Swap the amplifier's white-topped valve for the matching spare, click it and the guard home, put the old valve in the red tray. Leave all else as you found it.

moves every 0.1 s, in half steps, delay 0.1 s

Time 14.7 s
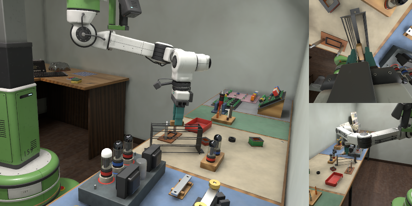C516 R527583476500600500511500401029e510524557

R452448446502512476500e511452454
R431478422502518466500
R419492408501522462500
R418496407500522463500
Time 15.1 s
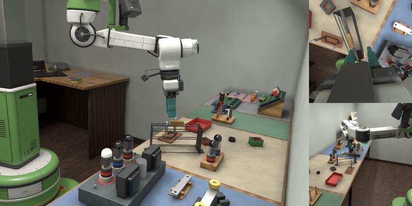C516 R518573465516599501503500400040e512516547

R418496407498520461500e491472382
R419496406496520461500
R419494406494522462500
R416494405494522462500e457482370
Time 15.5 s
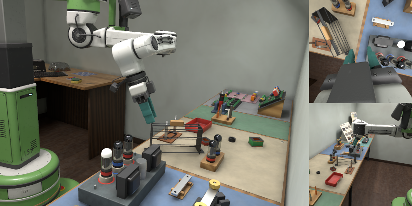C516 R498572443546588493485500401040e509510516

R415494403491520462500e445482366
R415494404490520463500e434488372
R416494405490520463500e425494384
R419490408488520464500e420498393
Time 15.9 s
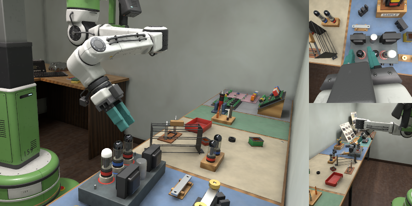C516 R480571422567572480470500404040e495507488

R428498421488518471500e427504412
R443506438490514477500e438508434
R467516462494508485500
R486524485498504494500
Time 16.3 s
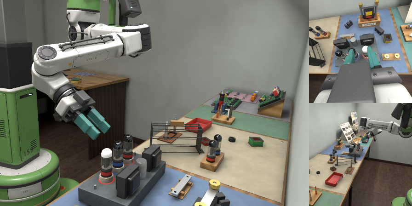C516 R466571406577555467460500408040e481509474

R498516497
hold
hold
hold
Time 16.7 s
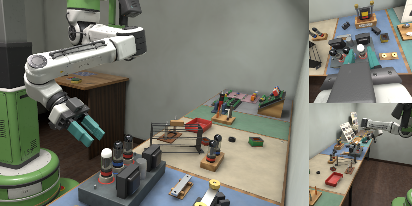C516 R465574405577554466459501409040e481511473

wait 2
R510514497
R520532493
R529550488e502524503
R534556485e504526505
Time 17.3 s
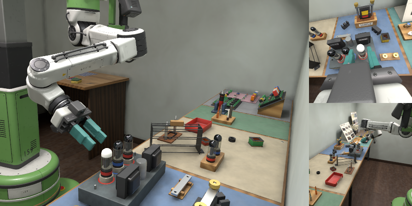C516 R468577405577554466459501409040e481513474

R530550487e500530503
R521534492e504518505
R509518496499502498500
hold
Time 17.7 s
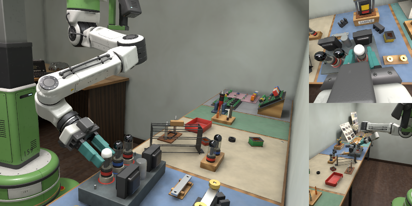C516 R474588402577553466459501409040e481518474

hold
hold
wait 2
R501498502500500500460
hold
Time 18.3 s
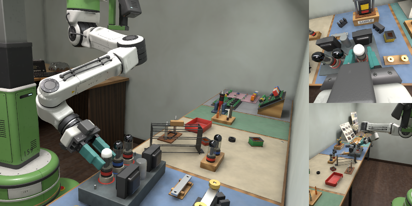C516 R474588402577553465458500409040e481518474

hold
hold
hold
hold
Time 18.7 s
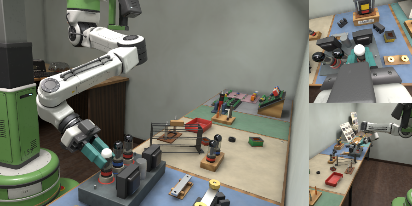C516 R474588402577553465458500409028e481518475

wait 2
R500486500
R500472500
R499458498
R500442500e508460504
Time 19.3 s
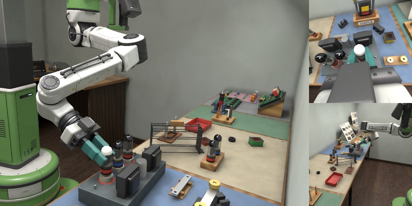C516 R474585402577553465458500409028e482517475

R502414503498498501500e513442508
R507392510501496504500e519432518
R526400541506488511500e537442540
R546424575508480521500e556456565
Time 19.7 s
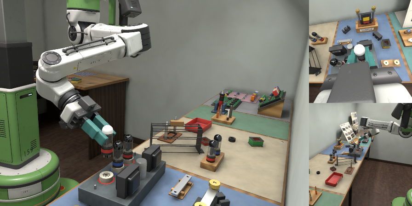C516 R475565404576555467460500408028e487503480

R563460600509474528500e565464584
R569494616510468533500e562470593
R573504620509466536500e563484608
R573508620508466537500e561502619
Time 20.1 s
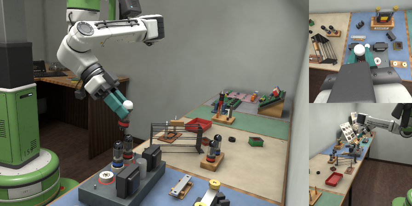C516 R488558425568572485479500402028e501497500

R571508622505466536500e557510632
R570506620503466538500e546518635
R569506618500466537500e537524642
R569504616498466537500e524524642
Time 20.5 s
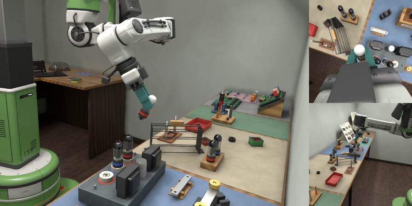C516 R504560451547588502504500400028e511500529

R568504614495468536500e511528639
R567502612492468536500e500532637
R567502612491468534500e490538630
R568502611491468534500
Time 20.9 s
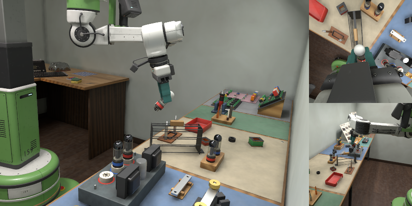C516 R516560472524597506525500403028e512505551

R567502610488466534500e474536609
R566500608484466532500e470530597
R568500607483468530500e468530587
R569500606480468530500e468532571
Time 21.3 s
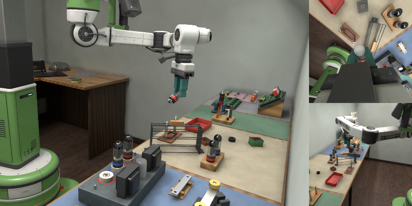C516 R533561499495600497550500414028e505514579

R569498606480468530500e470530557
R569498606479468528500e474526545
R572502603476468525500e482526529
R571512602475468524500e486524518
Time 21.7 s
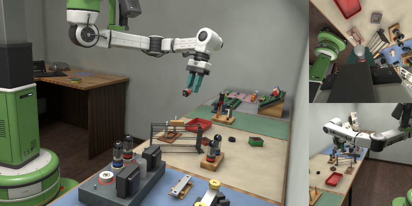C516 R548561522476595478569500428028e500520589

R566540591476470521500e492532503
R555570576479474516500e498540491
R537602550487484510500e500548480
R519620526494492505500e501554474
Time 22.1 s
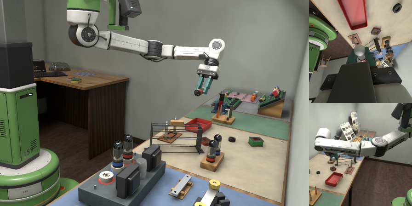C516 R561571540470585456583500444028e499529588

R506616508e499550476
R501598502
R499570498
R499544496
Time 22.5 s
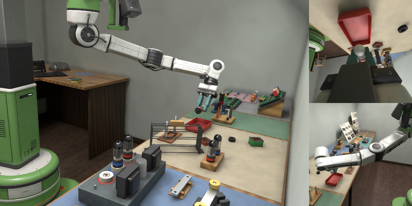C516 R562594542469583454584500445028e499538583

R500520500
R500506500
hold
hold
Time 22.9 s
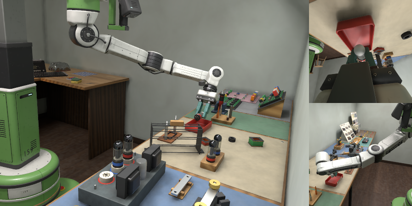C516 R563598542470584454584500445028e499539582

hold
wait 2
R498514501
R500530503
R501544504
